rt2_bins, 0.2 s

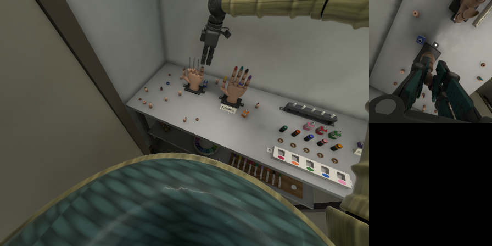R 766 195 976, 0 9 -100, -96 -27 -3, 16. Camera 115 29 1367, 51 23 -83, 41 -91 0

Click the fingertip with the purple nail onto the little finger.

0 130 128 126 123 132 131 255
